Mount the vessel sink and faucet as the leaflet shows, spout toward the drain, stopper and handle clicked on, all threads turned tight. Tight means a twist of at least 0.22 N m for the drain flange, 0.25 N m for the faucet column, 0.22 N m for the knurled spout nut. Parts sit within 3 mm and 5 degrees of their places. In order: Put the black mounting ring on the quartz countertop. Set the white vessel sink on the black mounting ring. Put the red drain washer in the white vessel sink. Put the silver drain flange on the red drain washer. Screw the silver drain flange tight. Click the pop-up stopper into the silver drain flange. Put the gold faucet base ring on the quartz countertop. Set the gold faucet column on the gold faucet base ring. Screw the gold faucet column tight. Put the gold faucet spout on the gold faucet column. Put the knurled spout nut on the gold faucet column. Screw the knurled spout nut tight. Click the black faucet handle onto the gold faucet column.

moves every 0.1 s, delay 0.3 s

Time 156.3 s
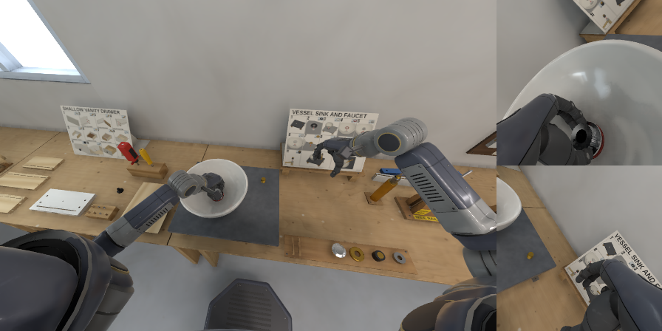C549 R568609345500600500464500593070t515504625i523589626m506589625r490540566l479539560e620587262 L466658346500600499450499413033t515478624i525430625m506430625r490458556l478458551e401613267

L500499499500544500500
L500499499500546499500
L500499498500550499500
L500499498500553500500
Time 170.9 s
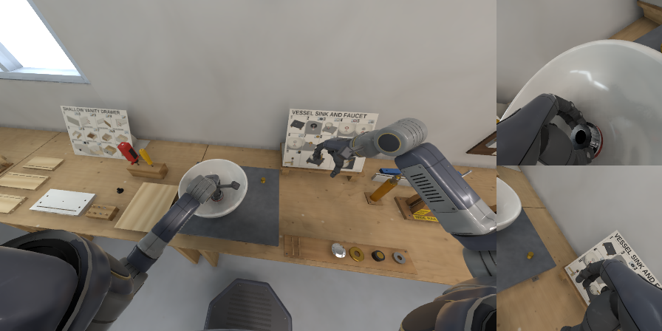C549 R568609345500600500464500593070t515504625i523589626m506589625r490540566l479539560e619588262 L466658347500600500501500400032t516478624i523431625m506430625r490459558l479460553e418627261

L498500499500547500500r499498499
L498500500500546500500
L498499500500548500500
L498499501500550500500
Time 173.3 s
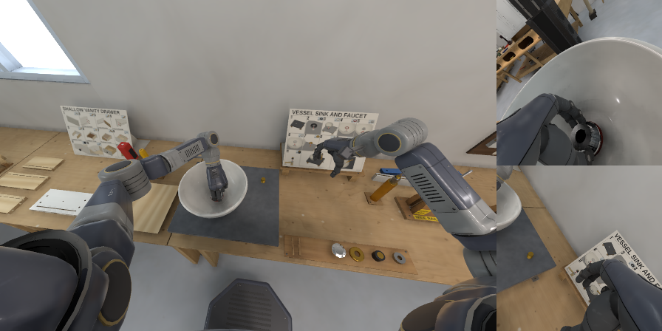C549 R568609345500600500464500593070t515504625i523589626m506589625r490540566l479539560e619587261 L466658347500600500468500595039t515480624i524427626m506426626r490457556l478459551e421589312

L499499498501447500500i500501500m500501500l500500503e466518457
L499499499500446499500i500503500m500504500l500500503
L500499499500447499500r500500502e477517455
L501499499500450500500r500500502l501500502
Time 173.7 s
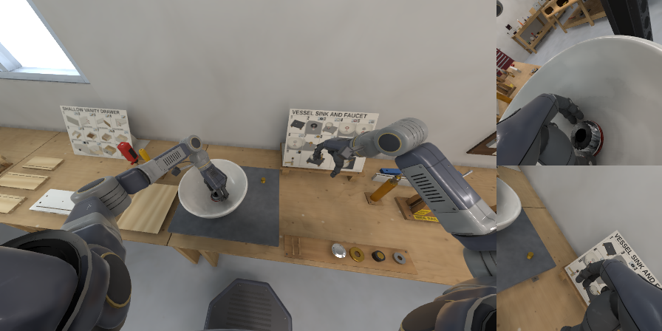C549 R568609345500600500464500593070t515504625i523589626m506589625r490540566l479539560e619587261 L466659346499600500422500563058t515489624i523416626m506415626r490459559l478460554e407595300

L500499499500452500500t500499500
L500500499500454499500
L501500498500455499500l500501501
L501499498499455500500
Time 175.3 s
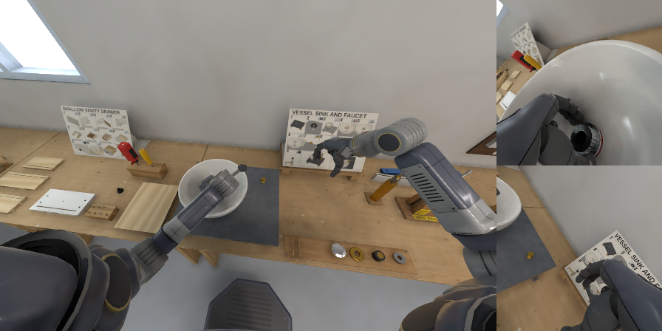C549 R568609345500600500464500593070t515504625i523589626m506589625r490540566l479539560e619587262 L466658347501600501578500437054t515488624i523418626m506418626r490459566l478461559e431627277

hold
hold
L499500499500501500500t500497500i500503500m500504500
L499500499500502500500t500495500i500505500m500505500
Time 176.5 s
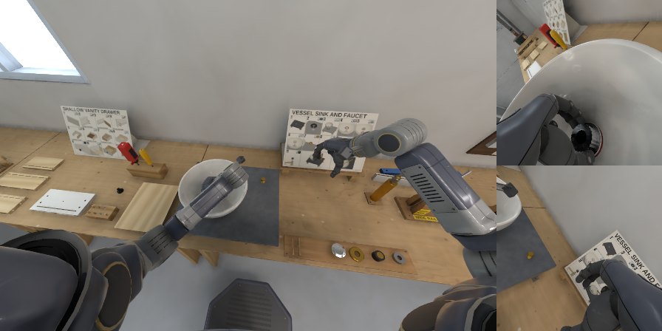C549 R568609345500600500464500593070t515504625i523589626m506589625r490540566l479539560e619588262 L466658347500600500592500460040t515482624i523427626m506426626r490459566l478461559e436626283

L500500499500502500500t500488498i500505498m500506498r500500498
L500500499500503500500m500507498l501500498
L500500499500512500500t500489498i499507498r500500498
L499500500500523500500t501489498i499509499m500505499r500500498l500499498e486504484
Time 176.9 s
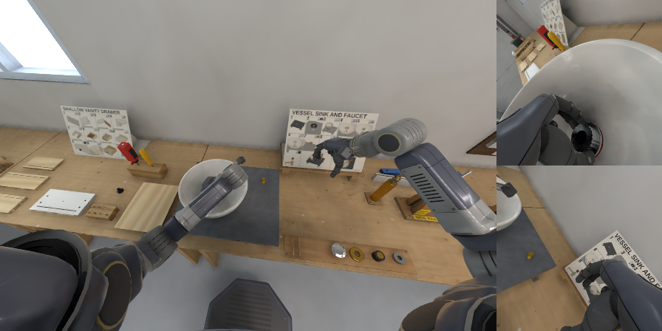C549 R568609345500600500464500593070t515504625i523589626m506589625r490540566l479539560e619588262 L466658347500600500590500457039t515482625i524430626m506426626r490459566l478461559e436626282

L499500499500536499500t501488498
L499500499500547499500t501486497i499509498m500506498e477507461
L500500499500551500500t501484497i499509498
L500500499500550500500e472497470
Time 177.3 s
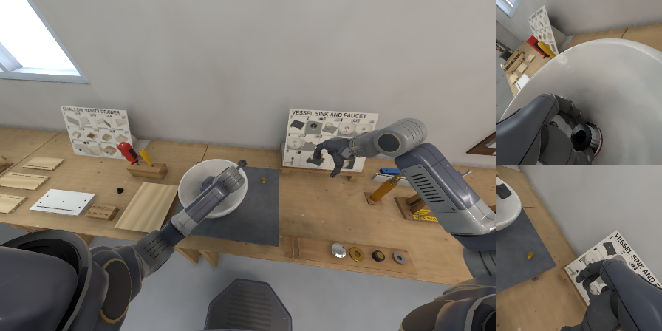C549 R568609345500600500464500593070t515504625i523589626m506589625r490540566l479539560e619588262 L466658347500600500581500441036t515480624i524429625m506430625r490459563l479461557e432627278

L500499499500551499500t501482496i499511497m500506498r500499499e460486484
L500499499500552499500
L500500499501550500500t502480496i499512497m500508498l500500499e450466510
L500500498500548500500
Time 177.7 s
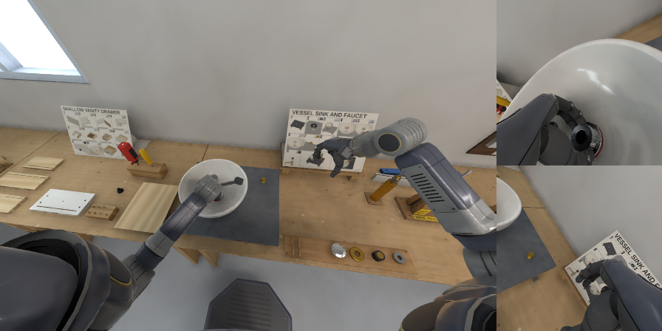C549 R568609345500600500464500593070t515504625i523589626m506589625r490540566l479539560e619588262 L466658347500600500520500402035t515480624i524430626m506430625r490459562l479460556e422628263

L499500498500547500500t502478495i498513497m500509497r500500499
L499500499500546500500
L499500499499545500500t502477494i498515496m500511496r500500499e491475531
L499500499500546500500
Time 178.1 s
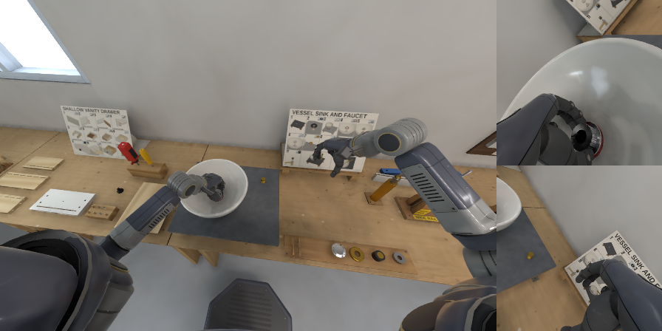C549 R568609345500600500464500593070t515504625i523589626m506589625r490540566l479539560e620587262 L466658347500600500447500415034t515479624i524430625m506430625r490459562l478460555e401614266

L499499499500549500500t501475493i498516496m500512496r500500499l501500499
L499499499500551500500t501474493i498517496
L499499499500552500500t502473492i498517495m500513495e524483547
L499499499500553500500
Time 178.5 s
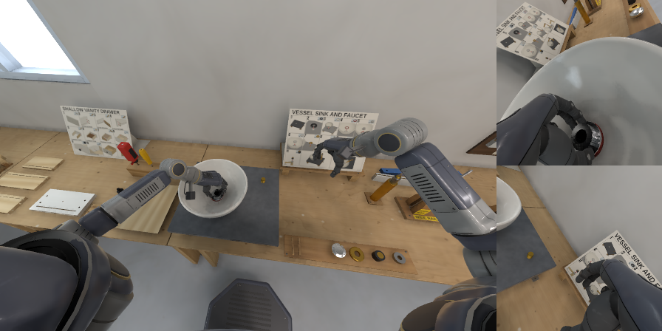C549 R568609345500600500464500593070t515504625i523589626m506589625r490540566l479539560e619587262 L466658347500600500405500469034t516479624i524429626m506430625r490459561l478460555e395602278

L499499499500553500500t502471491i498519495m500514495r500499499
L499499499500553501500e539481543
L499499499500550501500t502469490i498520494m500515494l500499499
L499499499500540501500
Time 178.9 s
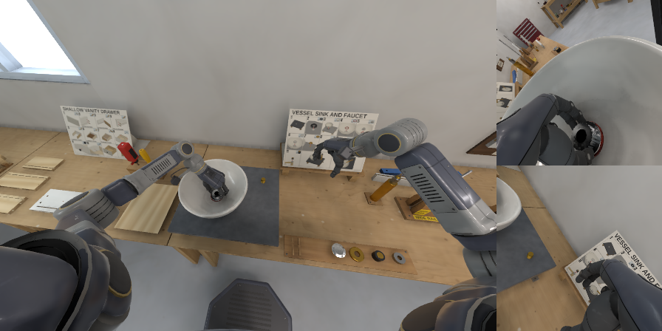C549 R568609345500600500464500593070t515504625i523589626m506589625r490540566l479539560e619588261 L466659347501600501410500544034t516478624i524429626m506430625r490459560l479460554e404596297

L499499499500527501500t502467489i498521494m500516494r500500499
L498499499500514501500t501467488i498522493
Lt500465487m499516494
hold
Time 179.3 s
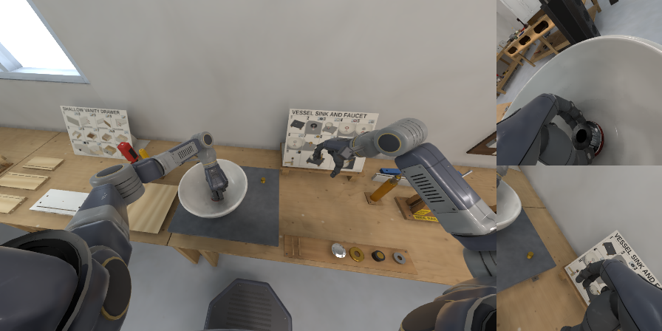C549 R568609345500600500464500593070t515504625i523589626m506589625r490540566l479539560e619588261 L466658347501600501461500592033t517478624i524429626m506430625r490458559l479459553e418589311

Lt499464486i497523492m500517493r499500499l500500499
L498499499t499475493i498516496m500511496r500500499
Lt500494499i500504499m500503499r501500500l500500501
L498499499500500501500t500501500i500499500m500499500r500500501l500500501
L498500499500499501500t500502500i500498500m500498500
L498500499499496501500t500503500i500497500m500497500e500498500
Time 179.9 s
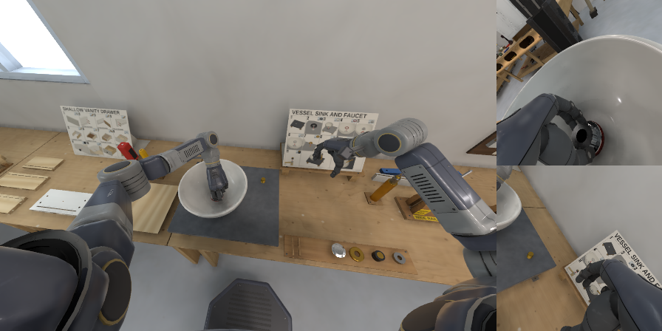C549 R568609345500600500464500593070t515504625i523589626m506589625r490540566l479539560e619588261 L466659347501600500472500596033t518478624i524429626m505430625r490458558l478459552e421589312

L499499498499488501500t500505500i500496500m500496500
L499499498500478501500t499509500i500492500m501490500r500501503l500500502
L500500498500466500500t498507500i500494500r500502504l500500503
L500500498500457500500t498504500m501495500l501502504e470513474
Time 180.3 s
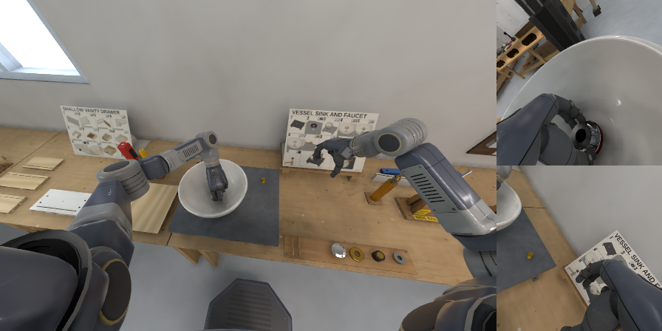C549 R568609345500600500464500593070t515504625i523589626m506589625r490540566l479539560e619588261 L466659347500600500466500594040t518481624i524425626m505426625r490458559l478459553e421588312

L500499499500454500500t498501500r500501503
L500499499500455500500m500501500l501501503
L500499499500455499500r500500502e474515462
L500499499500454499500
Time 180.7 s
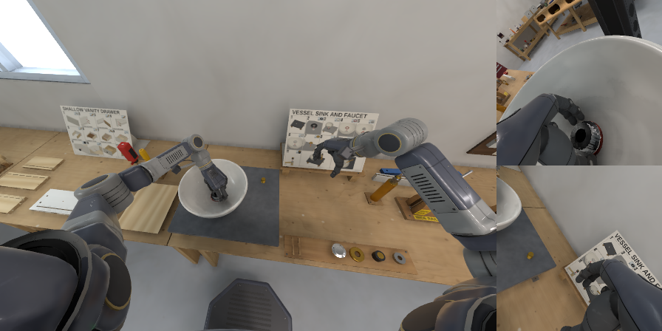C549 R568609345500600500464500593070t515504625i523589626m506589625r490540566l479539560e619587261 L466659346500600500428500569055t517488625i524418626m506418625r490460562l478460556e411592304

L500500498500454500500r500499501
L500499499500457500500e486509467
L500498499500466500500r500500501
L501499499500477499500
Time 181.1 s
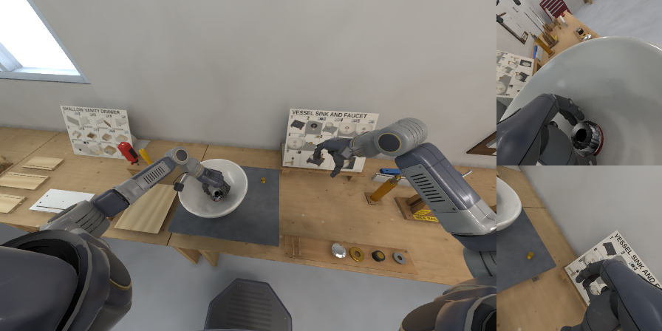C549 R568609345500600500464500593070t515504625i523589626m506589625r490540566l479539560e620587261 L466659347500600500400500498055t515488625i524418626m506418625r490460565l479461559e399599287

L501500499500488499500
hold
hold
hold
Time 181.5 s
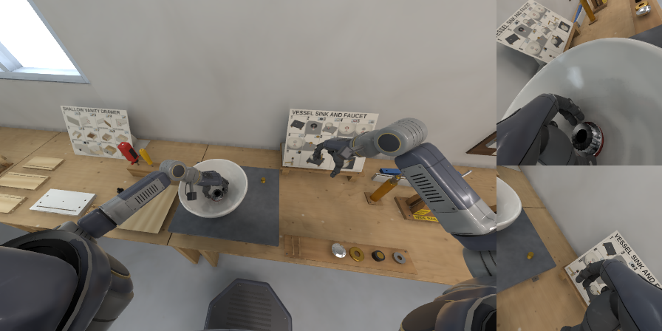C549 R568609345500600500464500593070t515504625i523589626m506589625r490540566l479539560e619588262 L466658347501600500411501454055t515488625i524418626m506419625r490460566l479461559e395603276

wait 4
L500499498500501501500t500495500i499505500m500505500
hold
L500500499500502500500t500495500i500505500m500505500
Lt500496500i500506500m500505500
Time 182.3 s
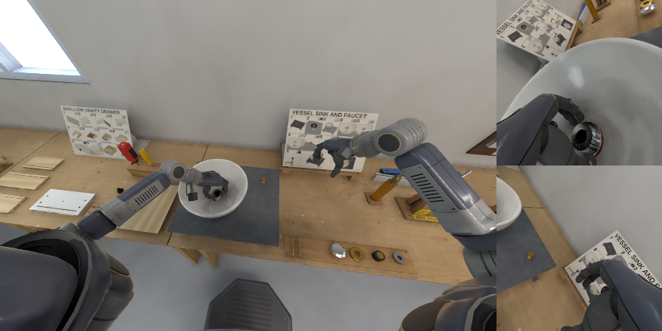C549 R568609345500600500464500593070t515504625i523589626m506589625r490540566l479539560e619588262 L466659347501600500412501453055t515488625i524418626m506419625r490460566l479461559e395603275

L500499499500501500500t500496500i500506500m500505500
L500499499500502500500t499496500i500507500m500505500
Lt499496500i500507500m500505500
L500500499500501500500t500499499i500503499m500501499
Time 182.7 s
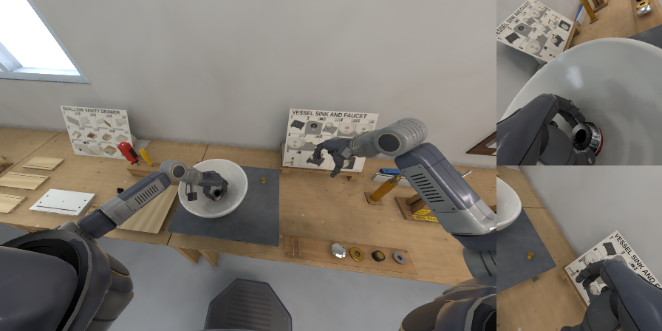C549 R568609345500600500464500593070t515504625i523589626m506589625r490540566l479539560e619588262 L466659346500600500411500455043t516483625i524425626m506425625r490460566l479461559e395603276

L499500499500502500500t501481496i499510497m500509497r500499498l500500499
Lt503462487i498519494m499517493r500500497l500500497
L499499499500502500500t505452478i497526491m499523490r500500497
L500499499500503500500r500500497l501500497
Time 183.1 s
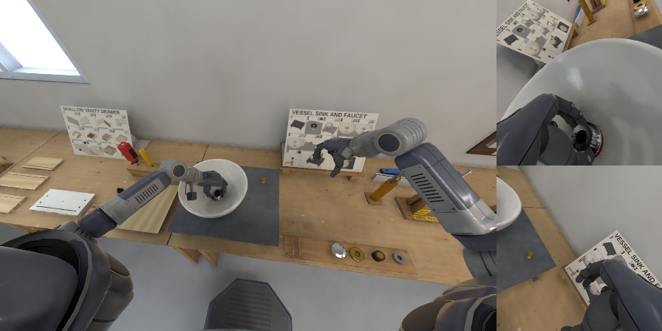C549 R568609345500600500464500593070t515504625i523589626m506589625r490540566l479539560e619588262 L466658346500600500410500457037t515481625i524429626m506429626r490460566l479461559e395603276

L500499499500508500500t505453478i496528490m500524490r500500497
L500499499500516500500r500500497l501499498
L500499498500525500500r500500497l500499498e505492521
L500499497500532500500
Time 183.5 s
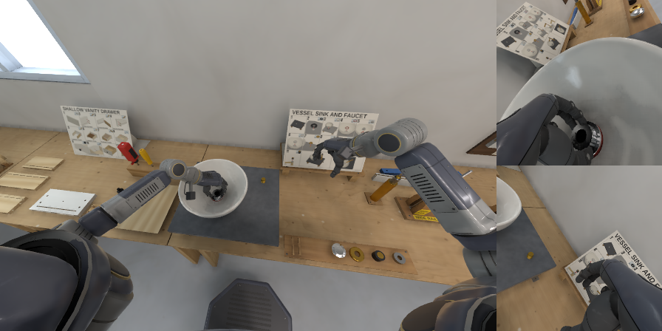C549 R568609345500600500464500593070t515504625i523589626m506589625r490540566l479539560e620588262 L466659347500600500408500461033t515478624i525430626m505430625r490460563l479461556e395602277

L500499497500529500500r500499497l500500498
L500499496500522500500
L500499495500513500500t497453477i497530489m500520490l500499498
hold
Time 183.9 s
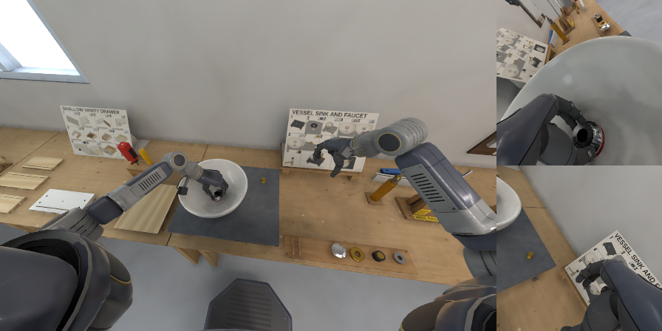C549 R568609345500600500464500593070t515504625i523589626m506589625r490540566l479539560e619587261 L466658347500600500400500493032t520477624i524429626m506432625r490460559l479460554e397599284

Lt494453478m500519491r499499499
hold
L499499494499503500500t493453478r499499499
L499499494499509500500
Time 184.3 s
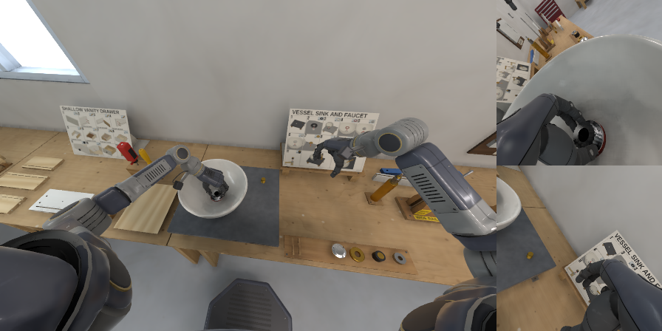C549 R568609344500600500464500593070t515504625i523589626m506589625r490540566l479539560e619587261 L466658347500600501401500512031t524477624i523429626m506433625r490459557l478459552e399598288

L499499494500516500500t492453478r500498499e508492516
L499499494500520500500
L499499494499519501500
L499499494499513501500
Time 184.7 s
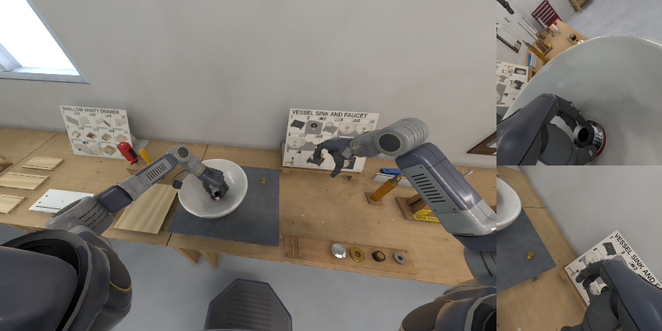C549 R568609344500600500464500593070t515504625i523589626m506589625r490540566l479539560e619587261 L466658347501600501402501519032t522477624i523429626m506433625r490458556l478459551e400598289

Lt493453477
hold
Lt492453477
L498499494499504501500
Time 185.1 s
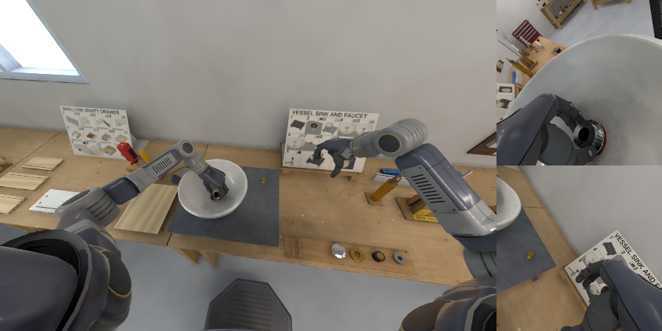C549 R568609344500600500464500593070t515504625i523589626m506589625r490540566l479539560e619588260 L466659347501600501407500537032t521477624i522428626m505434625r490457556l478459551e403596295

L498499494499507501500t491453477
L498499494499510500500
L498499494499512500500
L498499494500512501500
hold
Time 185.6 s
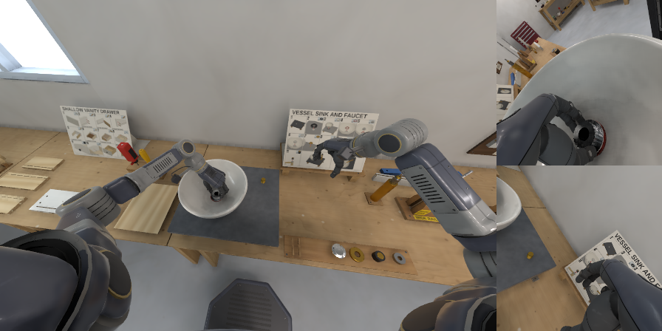C549 R568609344500600500464500593070t515504625i523589626m506589625r490540566l479539560e619588260 L466659347501600501408500539032t521477624i522428626m505433625r490457556l478459551e404596296

Lt518464483i497528490m500517491
Lt515487495i497527490m499519492
L490499501500501501500m498520491
Lt508491497m499521490
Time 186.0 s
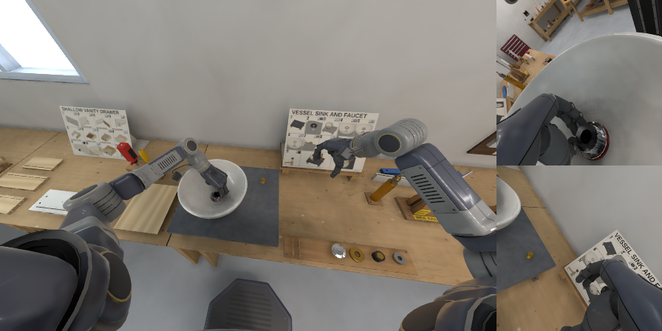C549 R567609344500600500464500593070t515504625i523589626m506589625r490540566l479539560e619588260 L468659346502600500413501550000t503445611i523436625m506440622r490457556l478459551e405595298

L491501505t507491496i501526489m503519490
Lt507490495m503520490
Lt506490495i499528488m498524487
Li496528488l500499499
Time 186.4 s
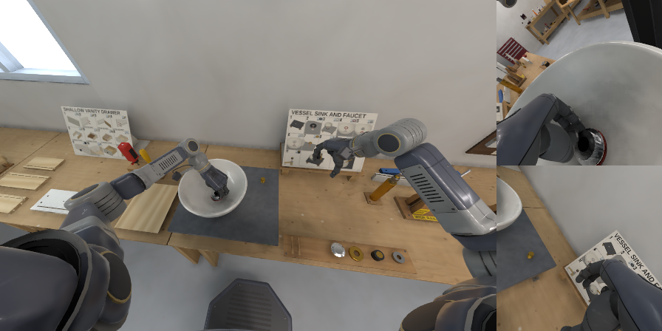C549 R567609345500600500464500593070t515504625i523589626m506589625r490540566l479539560e619588262 L468658346501600499415501552000t512439610i518440625m502442623r490457556l478459551e406595300

Lt503495498i495524491m499519490r500499498l500499498
Lt501501502i496519493m499515493
L497500500500500500500t499507505i497514494m499512495r500499498l500499498
Lt498514508i496510496m499508497r500499498
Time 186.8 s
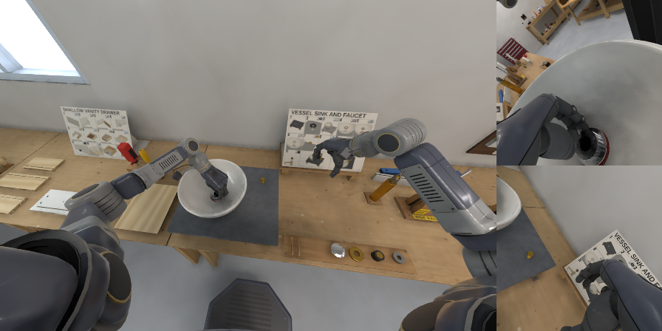C549 R567609345500600500464500593070t515504625i523589626m506589625r490540566l479539560e618588262 L468658346502600499415502552000t517438612i524442625m506443624r490457556l478458551e405595300

Lt497520509i498504498m500502499l500499498
L495500500t497522508i498502499m500500499r499500501l500501501
Lt497522508r500501503l501502503
Lr500502502l501501502
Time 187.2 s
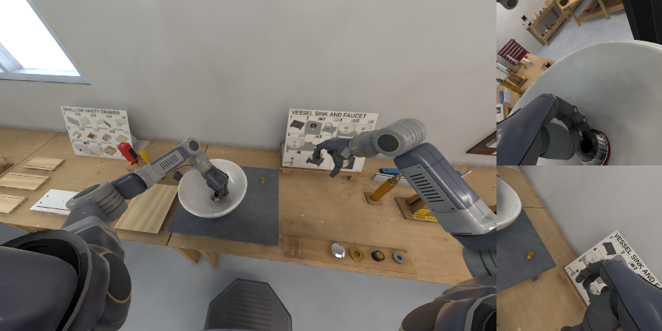C549 R567609345500600500464500593070t515504625i523589626m506589625r490540566l479539560e619588262 L469658345502600499415503552000t517442615i526444625m506445625r490456554l478457549e406596300

L494499501t497527510i500494501m500492501r500502505l501502504
L493497502t497538510i501483501m500481501r500503505l501502507
L492496502t497542509i499477500m500476501r500500507l501502505
L492497502t498540505r500501506l500501503
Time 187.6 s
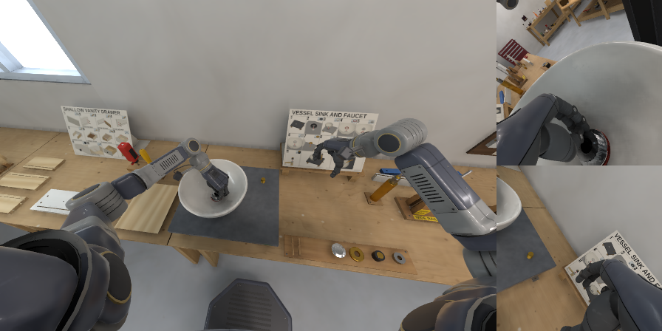C549 R568609345500600500464500593070t515504625i523589626m506589625r490540566l479539560e619588262 L469658345502600499415502552000t517445615i525443625m506444625r490457556l478458550e406596300

L494495502501500502500t500524501i498491499m500491500l500500502
L492493503t500525501r500501503
L494493500t500513500r500500502
L496492499t500499500l500500502
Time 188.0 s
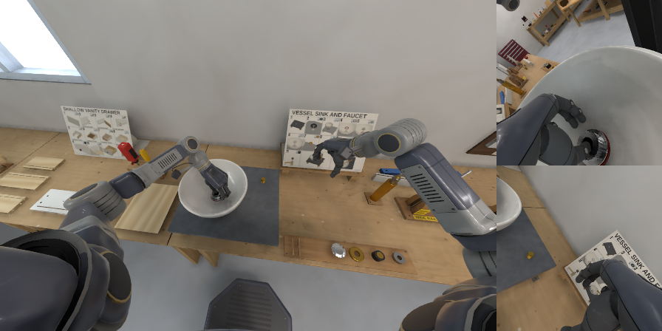C549 R568609345500600500464500593070t515504625i523589626m506589625r490540566l479539560e619588262 L469656345502600499415502553030t515469623i525424626m506424626r490459562l479461556e406595300

L497491499500500501500t500495500
L498492500t500495500
L498494500t500497500l501500501
L499496500e499495502
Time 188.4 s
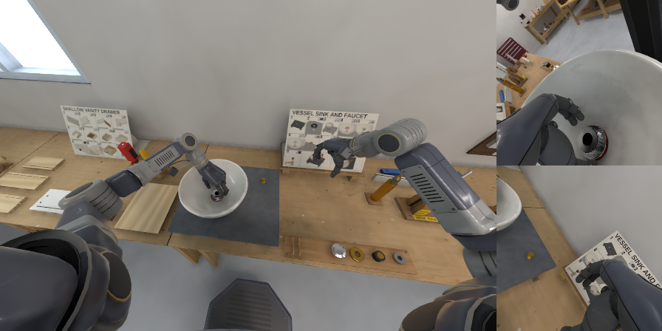C549 R568609345500600500464500593070t515504625i523589626m506589625r490540566l479539560e620588261 L466653346501600500415500552060t515493624i524419625m506419626r490460566l478461558e405593299

hold
hold
hold
hold
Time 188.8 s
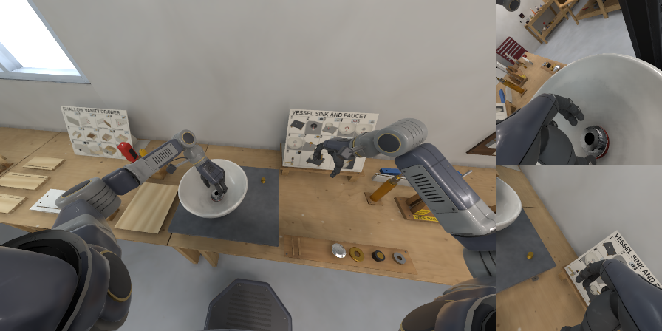C549 R568609345500600500464500593070t515504625i523589626m506589625r490540566l479539560e619588261 L465650347500600500415500552055t515488624i524419625m506419626r490460566l479461560e404591300

L500499499
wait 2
L501503499
L502507499
L502511498
L502513498
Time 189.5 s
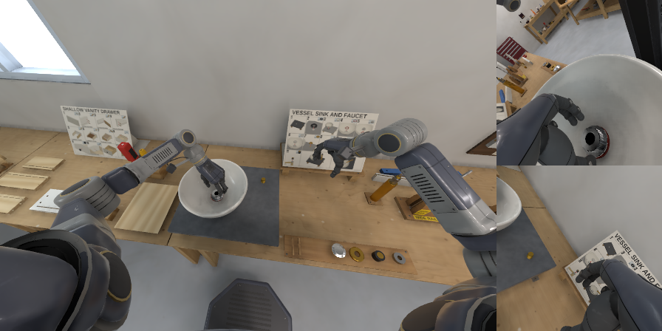C549 R568609345500600500464500593070t515504625i523589626m506589625r490540566l479539560e619588261 L465650347500600500415500552054t515488624i524419625m506419626r490460566l479461560e404591300

L501513498
L500511499
L500508499
L500505499
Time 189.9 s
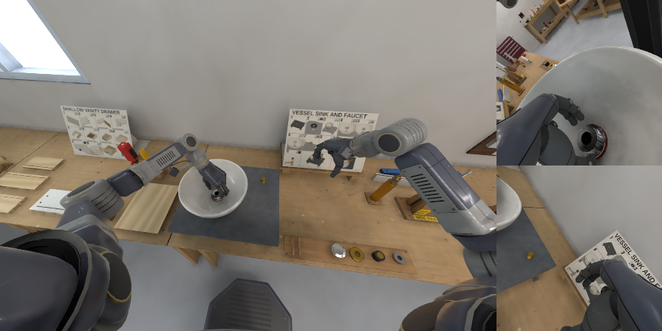C549 R568609345500600500464500593070t515504625i523589626m506589625r490540566l479539560e619588261 L466655346500600500415500552054t515488624i524419625m506419626r490460566l479461560e406593300

hold
hold
hold
Lt500495500i500505500m500506499
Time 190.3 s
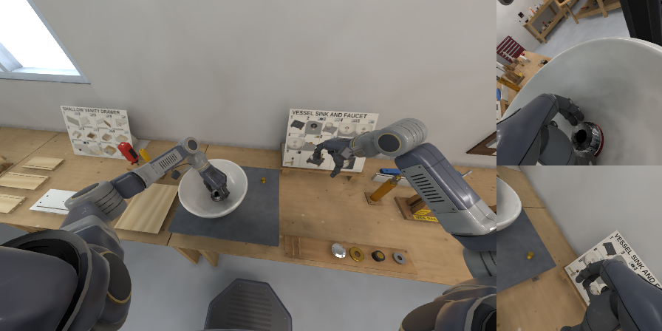C549 R568609345500600500464500593070t515504625i523589626m506589625r490540566l479539560e619588261 L466659346500600500415500552054t515488624i524419625m506419626r490460566l479461560e407595300

L500499499501501500500
Lt500495500i500505500m500506500
L499500499500502500500t500496500i500505500m500505500
Lt500496500i500505500m500505500
L500499499500501500500t500496500i500505500m500505500
L500499499500502500500t500496500i500505500m500505500
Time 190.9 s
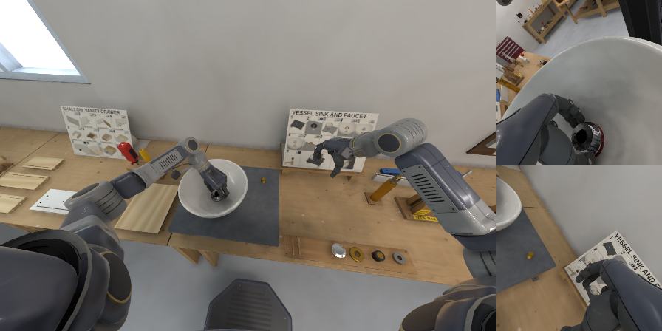C549 R568609345500600500464500593070t515504625i523589626m506589625r490540566l479539560e619588261 L466659346500600501415499553045t515484624i524423625m506424625r490460566l479461560e407595300

Lt500493499i499504499m500504499r500500499l500500499
L499500499500501500500t502474493i498513497m500512496r500500497l500500498
L499500499500501500500t504457483i498521493m499520491l500500497
L499499499500502500500t505453479i498524492m499522490r500500497
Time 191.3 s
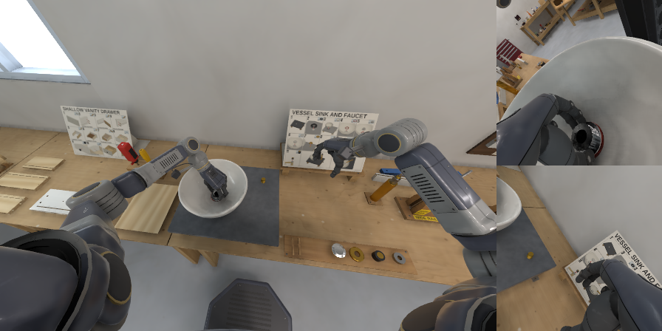C549 R568609345500600500464500593070t515504625i523589626m506589625r490540566l479539560e619588261 L466659346500600500417500556037t515481624i524428626m506429626r490460566l479461560e407595300

L500499499500503500500t505453478i497526491m499524489r500500497l501499497
L500499498500509500500i496527491r500500497
L500499498500517500500r500500497l501499498e512491514
L499499498500520500500r500500497l500500498
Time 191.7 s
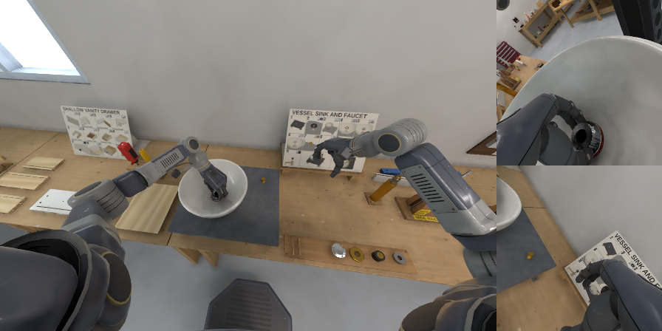C549 R568609345500600500464500593070t515504625i523589626m506589625r490540566l479539560e619588261 L466659347500600500418500557033t515477624i524429625m506430625r490460563l479461557e408595301

L499499498500519500500
L498499497500512500500t498454478m500522490r500499497l500500498
hold
L497499497500502501500t493454478i499528490l500499498
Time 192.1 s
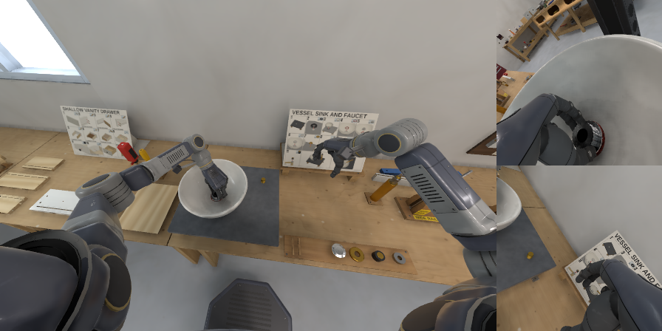C549 R568609345500600500464500593070t515504625i523589626m506589625r490540566l479539560e619588261 L467659347500600500429500570032t520477624i522428625m506432625r490460560l479459555e412592305

hold
Lt497464486i499522493m500516493r500499499
Lt497487497i498507499m500506498r500499500l500500501
Lt500501500i498499500m500499500r500500501l500501501
